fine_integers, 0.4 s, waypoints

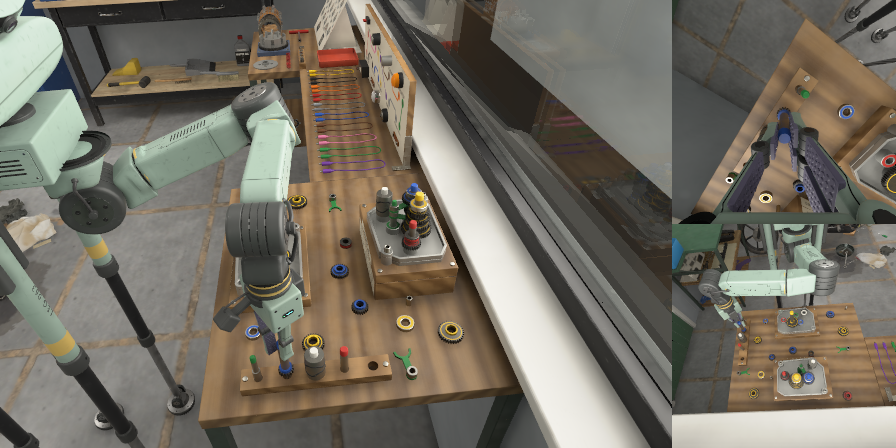R 556 -319 107, 0 0 -100, -50 87 0, 13. Base. Camera 602 -745 708, 9 76 -65, 99 -15 -3
55644,-31898,10724,-8115,30310,-8,1303,0,0,0

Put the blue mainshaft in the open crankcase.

56029,-30376,15576,-8309,30260,-5,796,-8,2,0
